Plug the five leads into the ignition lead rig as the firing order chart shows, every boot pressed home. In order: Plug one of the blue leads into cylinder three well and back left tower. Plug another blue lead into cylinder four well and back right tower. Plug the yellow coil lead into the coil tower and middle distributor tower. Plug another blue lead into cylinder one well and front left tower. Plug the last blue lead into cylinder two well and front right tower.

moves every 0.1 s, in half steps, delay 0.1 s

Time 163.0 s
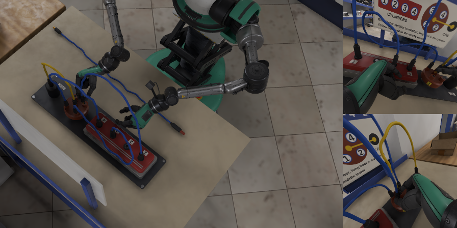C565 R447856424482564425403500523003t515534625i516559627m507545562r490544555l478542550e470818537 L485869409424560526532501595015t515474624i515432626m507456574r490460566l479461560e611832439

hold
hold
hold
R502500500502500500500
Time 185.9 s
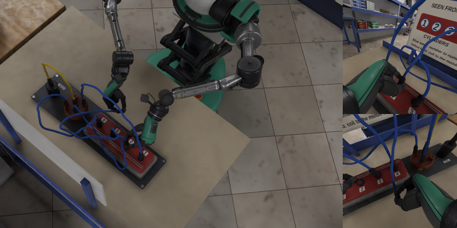C565 R483869418545575452411542481003t516535624i516560625m507545562r490543555l478542550e472827530 L493859379425564484479500598004t515466624i515439627m506455562r490457556l478458551e603826441

hold
hold
hold
hold
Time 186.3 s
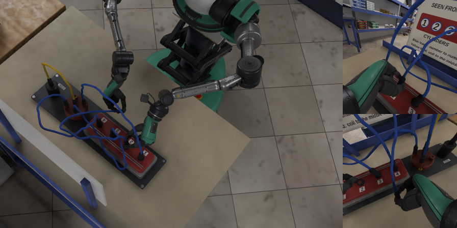C565 R483869418545575452411542481003t516535624i516560625m507545562r490543555l478542550e472827530 L493859379425564484479500598004t515466624i515439627m506455562r490457556l478458551e603826441

hold
Rt499512496
hold
hold
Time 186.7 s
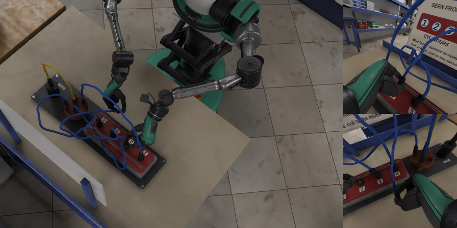C565 R483869418545575452411542481003t515535624i516560625m507545562r490543555l478542550e472827530 L493859379425564484479500598004t515466624i515439627m506455562r490457556l478458551e603826441

hold
hold
hold
hold
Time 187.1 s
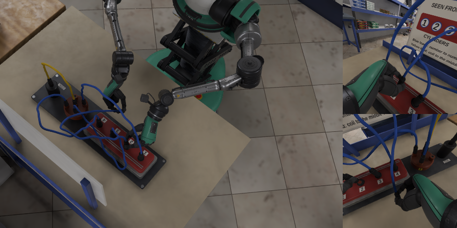C565 R483869418545575452411542481003t514535624i516560625m507545562r490543555l478542550e472827530 L493859379425564484479500598004t515466624i515439627m506455562r490457556l478458551e603826441

hold
hold
hold
hold
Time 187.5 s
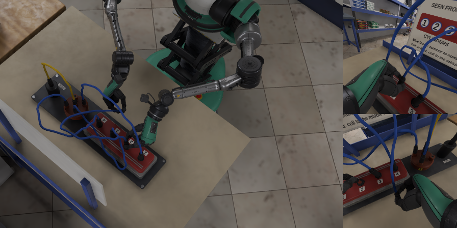C565 R483869418545575452411542481003t514535624i516560625m507545562r490543555l478542550e472827530 L493859379425564484479500598004t515466624i515439627m506455562r490457556l478458551e603826441

hold
hold
hold
hold
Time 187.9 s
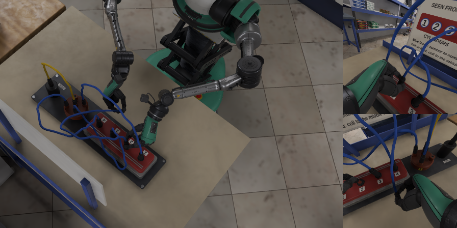C565 R483869418545575452411542481003t514535624i516560625m507545562r490543555l478542550e472827530 L493859379425564484479500598004t515466624i515439627m506455562r490457556l478458551e603826441

hold
hold
hold
hold
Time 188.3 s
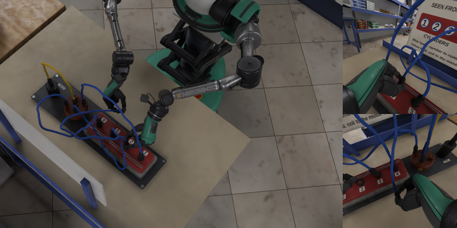C565 R483869418545575452411542481003t514535624i516560625m507545562r490543555l478542550e472827530 L493859379425564484479500598004t515466624i515439627m506455562r490457556l478458551e603826441

hold
hold
L502506504
L503514506
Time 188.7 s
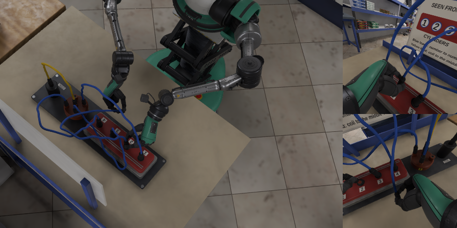C565 R483869418545575452411542481003t514535624i516560625m507545562r490543555l478542550e472827530 L493859379425564484479500598004t515466624i515439627m506455562r490457556l478458551e603826441

L504520504t501482494i503519493
L502526500t502479493i504522492
L498528500t502476491i504525490
Rt501511497 L498528502t502473489i505528488
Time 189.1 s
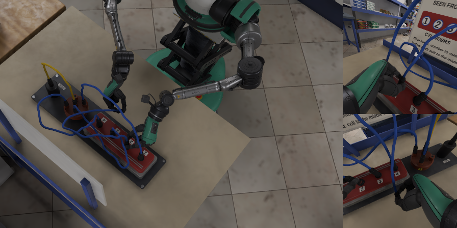C565 R483869418545575452411541481003t514535624i516560625m507545562r490543555l478542550e472827530 L494863379425564484479500598003t518465624i522439627m506455562r490457556l478458551e604827440

L498528500t499471487i499531485
L496530498t498468485i497533483
Lt500469486
L498522500t501470486
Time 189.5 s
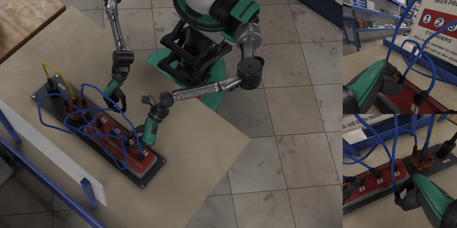C565 R483869418545575452411541481003t514535624i516560625m507545562r490543555l478542550e472827530 L494864379424563484480501598002t517464624i517439627m506455562r490457556l478458551e604829440

Lt502470486i505534483
hold
hold
hold
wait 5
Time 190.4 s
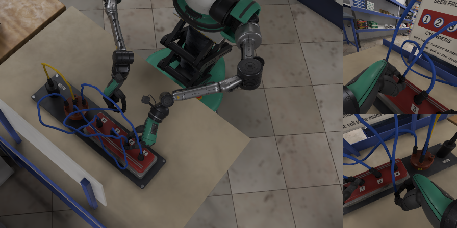C565 R483869418545575452411541481003t515535624i516560625m507545562r490543555l478542550e472827530 L494864379424563484480501598002t517464624i516439627m506455562r490457556l478458551e604829440

hold
Rt502512496
hold
hold
hold
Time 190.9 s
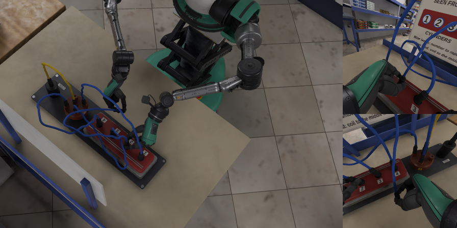C565 R483869418545575452411541481003t516535624i516560625m507545562r490543555l478542550e472827530 L494864379424563484480501598002t517464624i516439627m506455562r490457556l478458551e604829440

hold
hold
hold
hold
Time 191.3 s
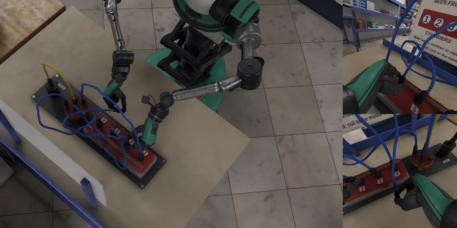C565 R483869418545575452411541481003t516535624i516560625m507545562r490543555l478542550e472827530 L494864379424563484480501598002t517464624i516439627m506455562r490457556l478458551e604829440

Rt499512496 Lt501470486
hold
hold
hold
hold
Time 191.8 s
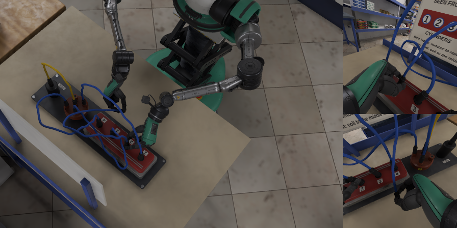C565 R483869418545575452411541481003t515535624i516560625m507545562r490543555l478542550e472827530 L494864379424563484480501598002t517464624i516439627m506455562r490457556l478458551e604829440

hold
hold
hold
hold
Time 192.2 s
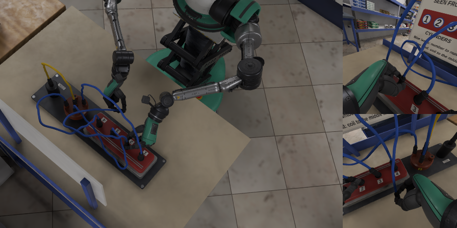C565 R483869418545575452411541481003t515535624i516560625m507545562r490543555l478542550e472827530 L494864379424563483480501598002t517464624i516439627m506455562r490457556l478458551e604829440

hold
hold
L500518500
L500512500
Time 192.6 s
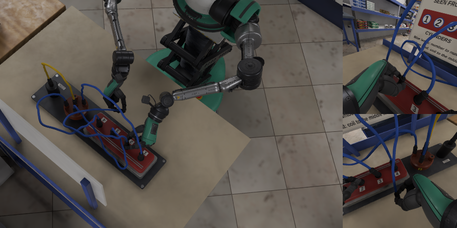C565 R483869418545575452411541481003t515535624i516560625m507545562r490543555l478542550e472827530 L494864379424563484480501598002t517464624i516439627m506455562r490457556l478458551e604829440

L500506500e494492501
L500500500
L500498500502500498500
L500496500
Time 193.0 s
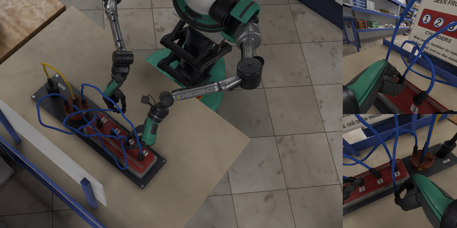C565 R483869418545575452411542481003t515535624i516560625m507545562r490543555l478542550e472827530 L493863379425564484480500598003t515465624i516439626m506455562r490457556l478458551e604827440

L500496502
Lt502476490i505527488
L502496502t501485495i503519493
hold
Lt502483495i504520493
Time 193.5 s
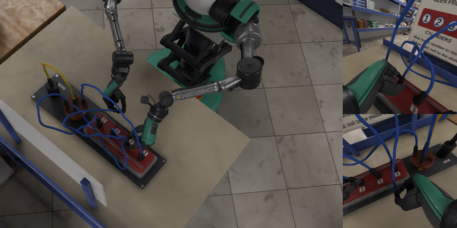C565 R483869417545575452411541481003t515535624i516560625m507545562r490543555l478542550e472827530 L494863379425565485480500598004t514465625i516439627m506455562r490457556l478458551e604827440

Lt502480493i504523491
Lt503477491i505526489
Lt503474489i505529487
Lt502479492i504523491
Lt501493498i502508498
Lt500501500i500499500
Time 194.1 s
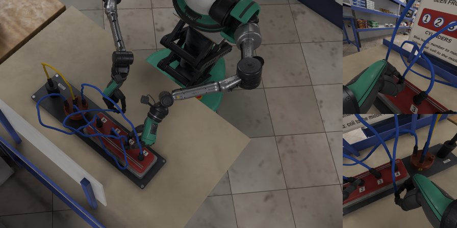C565 R483869417545575452411542481003t515535624i516560625m507545562r490543555l478542550e472827530 L493863379425565485480500598004t514465624i515438627m506455562r490457556l478458551e604827440

Lt500502500i500499500
Lt500502500i499499500
Lt500502500i499499500
L500500500t501505500i500496499m500500502r500501501l500501501
Lt501507500i500494499r500501502
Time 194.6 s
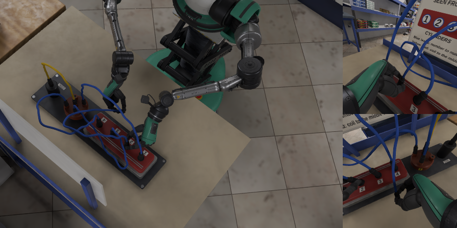C565 R483869417545575452411541481003t515535624i516560625m507545562r490543555l478542550e472827530 L494863379425564484480500598008t514469625i515435627m506455562r490457556l478458551e604827440

Lt501505500i500496499m500501507r500502506l500501504
Lm500503506r500501504l501503505
R500496500 L506498502i500501500m500501506l501501506
R500482500e504488502 L525482508m500500505r500500502
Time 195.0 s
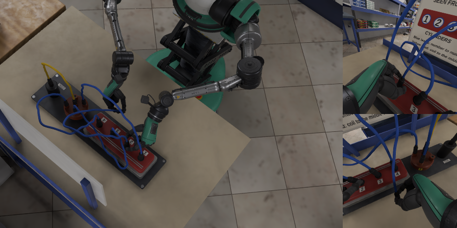C565 R483869417545575452411542481003t515535624i516560625m507545562r490543555l478542550e472827530 L494863379425565484480500598015t515474625i515431626m506457569r490459561l478461555e604827440

R500466502e506480502 L547464518m500499504l500499503
R494464505498500502500 L549466534500504500500r500500502l500500502
R485470511498500504500 L536478549500508500500r500500502
R464478519496500506500 L507498565500514500500r500500502e534498503
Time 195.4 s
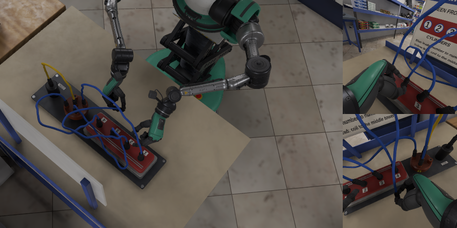C565 R482863418545575451411541481003t515535624i516560625m507545562r490543555l478542550e472823531 L502857385425564486481500598015t515474625i515431626m507457574r490459563l478461559e615825441

R446480528493502507500 L476512574502520502500r500500502e512500501
R433478535491502511500 L453518580502526502500e490500499
R429474538491502513500 L443518582500528502500r500501501e478502498
R426474540491502511500 L439518583500530504500e470506496
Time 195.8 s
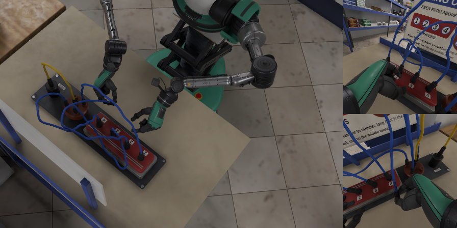C565 R470858424539575446408533480003t515535624i516560625m507545562r490543555l478542550e465821541 L495859401423563498497500600015t515474625i515432626m507457574r490459565l478461560e614825441

R426476540491500511500 L439522579502530504500e466506497
R426472540491500513500 L439518579502530504500e464506499
R427478538491502513500 L441520579502528502500e462510499
R428478526491502511500 L446516572500526502500e462506501
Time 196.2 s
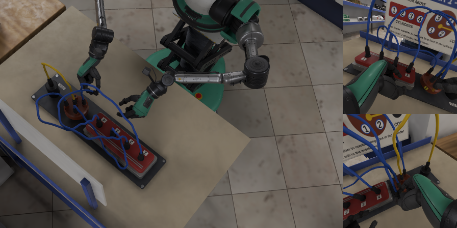C565 R454853432532574441405523478003t514535624i516560625m507545562r490543555l478542550e460821552 L482864418423562515518499598015t515474625i515432626m507457574r490460566l478461560e606827440

R431482512491502509500 L453514558500522502500e464502503
R442496495489502509500 L469512538502514502500
R457508482487502511500 L481508516502508502500
R475522484483500515500t503513495i502487495 L490510503
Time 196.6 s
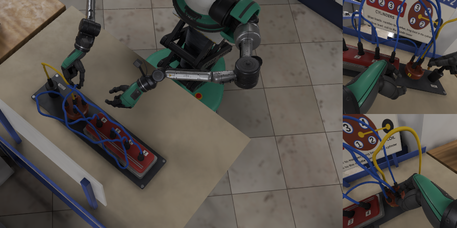C565 R440851433526572435404515478003t513535624i516560625m507545562r490543555l478542550e458823554 L473867429425561525531499595015t515474625i515432626m507457574r490460566l478461560e600827441

R489528491481500516500t504516494i503484494 L492510495
R496526498483500515500t504519493i503481493 L495508494
R502518500487500509500t503512496i502489496 L496504496
L498502498
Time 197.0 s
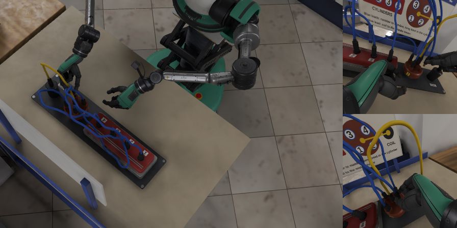C565 R437856431519566427403502477002t514535624i516559625m507545562r490543555l478542550e456827557 L471869429425560526532499595015t515474625i515432626m507457574r490460566l478461560e599829440

R502502500498502502500
hold
L502500500
hold
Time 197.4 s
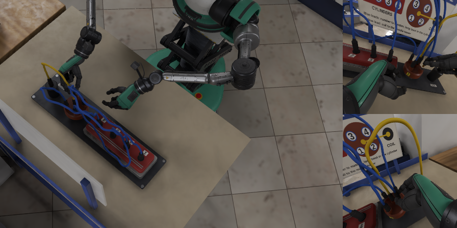C565 R437857431517565426403500478003t515535624i516560624m507545563r490543555l478542550e456827557 L471869428425560526532499595015t515474625i515432626m507457574r490460566l478461560e599829440

hold
hold
hold
R501504506490500499500e495504516
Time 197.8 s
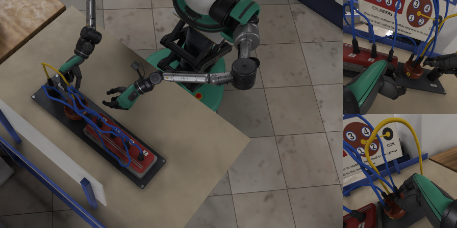C565 R437857431517565426403500478003t515535624i516560624m507545563r490543555l478542550e456827557 L471869428425560526532499595015t515474625i515432626m507457574r490460566l478461560e599829440

R505510512480500498500e490510529
R505510510e492510521
R502504504494498499500
hold
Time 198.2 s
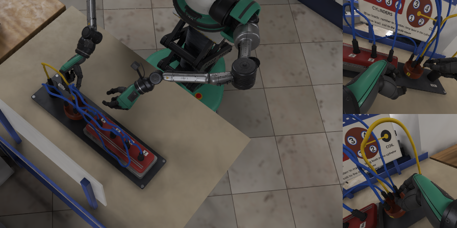C565 R438858432518558420403499477003t515535624i516560624m507545563r490543555l478542550e454829561 L471869428425560526532499595015t515474625i515432626m507457574r490460566l478461560e599828441

R500500500500500500500
hold
hold
hold
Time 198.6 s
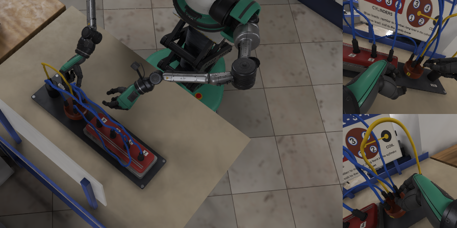C565 R438858432518557420403499477003t515535624i516560624m507545563r490543555l478542550e454829561 L471869428425560526532499595015t515474625i515432626m507457574r490460566l478461560e599828441

R502504502
R502510502
R500510502
R500508500
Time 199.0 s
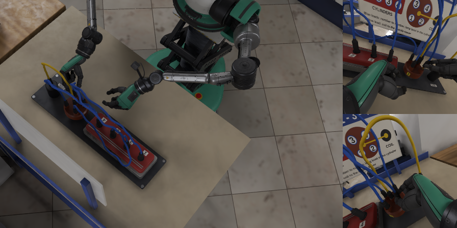C565 R438860432518557420403499477003t515535624i516560624m507545563r490543555l478542550e454830561 L471869428425560526532499595015t515474625i515432626m507457574r490460566l478461560e599828441

R500506500
R500506500
hold
Rt503515495i502487495
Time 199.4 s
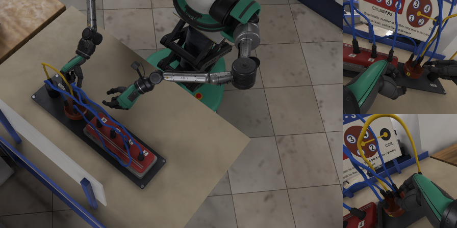C565 R438860432518557420403499477003t515535624i516560624m507545563r490543555l478542550e454830561 L471869428425560526532499595015t515474625i515432626m507457574r490460566l478461560e599828441

Rt503518493i502484494
Rt503521492i503481493
R502504500t503525489i504477490
R502510498t504528488i505474488
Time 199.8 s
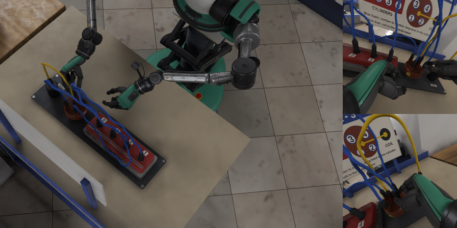C565 R438861432518557420403499477002t516536624i517559624m507545563r490543555l478542550e454830561 L471869428425560526532499595015t515474625i515432626m507457574r490460566l478461560e599828441

R502518498
R502524498
R502528498
R502530498
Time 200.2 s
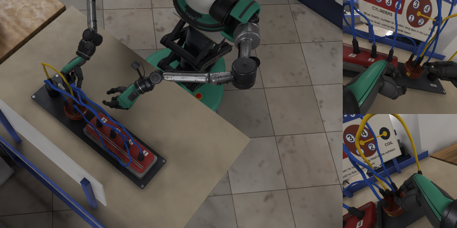C565 R438862432518556419403498477001t517536624i516559624m507545563r490543555l478542550e453832561 L471869429425560526532499595015t515474625i515432626m507457574r490460566l478461560e599828441

R502532498
R502528496t501526488
hold
hold
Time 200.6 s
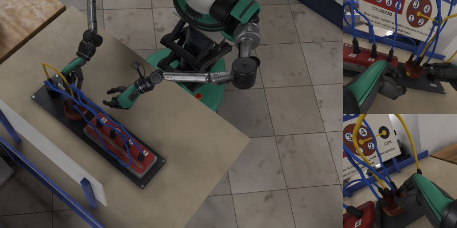C565 R438864433518556419403498477001t518537624i516559624m507545563r490543555l478542550e453833561 L471869429425560526532499595015t515474625i515432626m507457574r490460566l478461560e599829441

hold
hold
Rt499526488
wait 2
R502516496
R502510496
R502506496
R502500496
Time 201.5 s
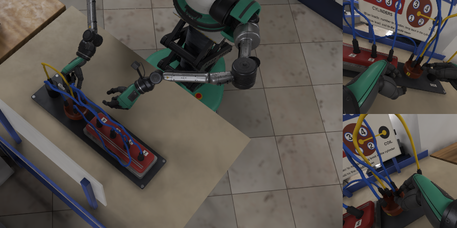C565 R438863433518557420403498477001t517537624i516559624m507545563r490543555l478542550e453833561 L471869429425560526532499595015t515474625i515432626m507457574r490460566l478461560e599829441

R502496496
R502494496
Re502490498
hold
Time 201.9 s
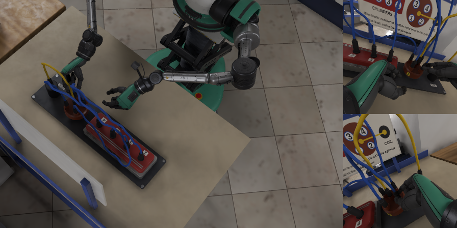C565 R438863432518557420403499477001t515536624i516559624m507545563r490543555l478542550e454831561 L471869428425560526532499595015t515474625i515432626m507457574r490460566l478461560e599829440

hold
hold
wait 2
Rt500514495i502486495
Rt501500500i500499500
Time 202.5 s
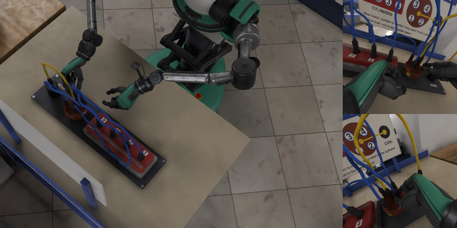C565 R438863432518557420403499477002t515536624i516560625m507545563r490543555l478542550e454831561 L471869428425560526532499595015t515474625i515432626m507457574r490460566l478461560e599829440

Rt500499500i500501500
R502498500t500499500i500501500
Rt500499500i500501500
Rt501498500i500502500
Rt501492500i500506500m500498503r500498504l501499503
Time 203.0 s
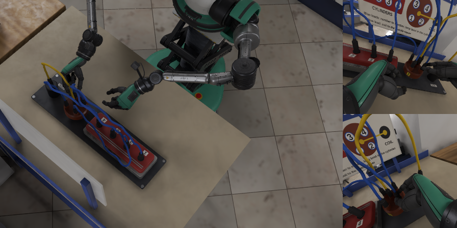C565 R438862432518557420403499477006t515533624i515563625m507546563r490543555l478542550e454831561 L471869428425560526532499595015t515474625i515432626m507457574r490460566l478461560e599829440

Rt500493500i500507500m500499503r500499503l500499503
Ri500504500m500500505r500498507l501498506
Rt500498500i499500500m500500506r500499504l500499503
R499492514t500494500i500504500m499500506 Lt500505500i500496500
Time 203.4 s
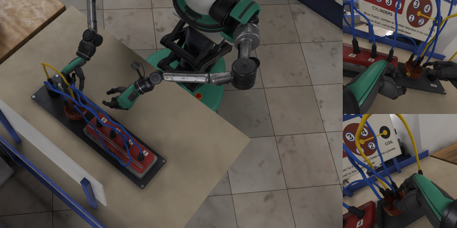C565 R438863432518557420403499477015t515527624i515569625m507544568r490540562l478540556e454831561 L471869428425560526532499595015t515474625i515432626m507457574r490460566l478461560e599829440

R495476536t500488500i500510500m499499505r500500502l500500502 L504496502t500510500i500490500
R497466556 L511490507t500510500i500490500
R506470569i500506500m500500502r500500502 L523482514
R518474576r500500502l501500502e494494574 L538476521
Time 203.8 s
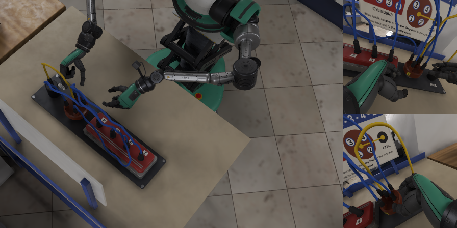C565 R438857443518557420403499477031t515515624i515578625m506543573r490540564l478540558e452830571 L473867430425560526532499595031t515484625i515421626m506456574r490460566l478461560e602828440

R528480579e495496578 L550468526
R535484581e499506580 L558462531
R539486586r500500501l500499501e505510581 L559460533e534490503
R539486586e509512581 L561460535e559482509
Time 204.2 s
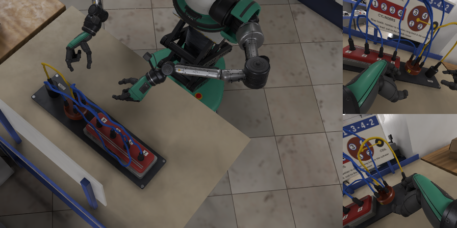C565 R445853460518557420403499478032t515515624i515579625m506544574r490540566l479539560e452830588 L485860436424560526532499595032t515485625i515421626m506456574r490460566l478461560e613825441

R537488585e513518579 L563462533500502500500e561482511
R535490581e516524576 L560464531e561490511
R532486573e518520568 L552464528e551492512
R527492558 L544474524
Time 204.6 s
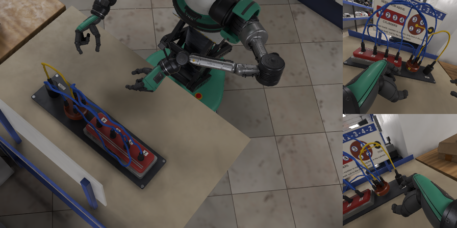C565 R452850477518557420403499478032t515515624i515579625m506544574r490540566l478539560e455835605 L497852443424560526532500595032t515485625i515421626m506456574r490460566l478461560e625823443

R519494540 L531480517
R510496523 L515490509
R503500508
hold
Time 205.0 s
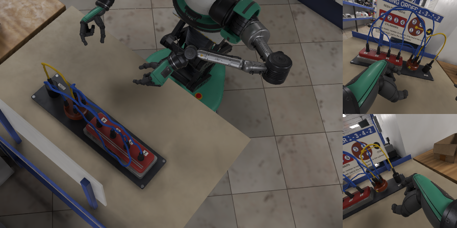C565 R454849483518557420403499477032t515515624i515579625m506544574r490540566l478539560e457837610 L501849446424560526532499595032t515485625i515421626m506456574r490460566l478461560e629823444

L500498500
L502498500498500500500
hold
hold
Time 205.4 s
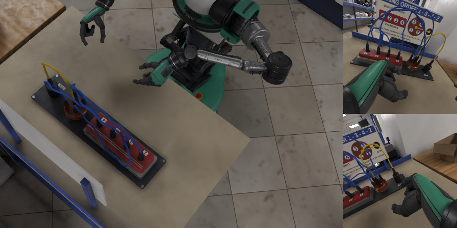C565 R454850483518557420403499477032t515515624i515579625m506544574r490540566l478539560e457837610 L501849446424560526532500595032t515485625i515421626m506456574r490460566l478461560e629823444

hold
hold
hold
hold
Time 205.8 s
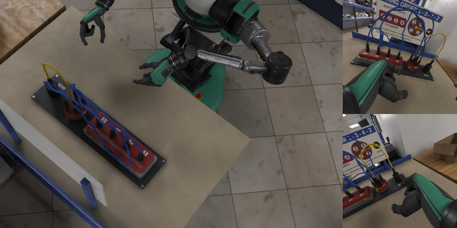C565 R454850483518557420403499477032t515515624i515579625m506544574r490540566l478539560e457837610 L501849446424560526532500595032t515485625i515421626m506456574r490460566l478461560e629823444

hold
hold
hold
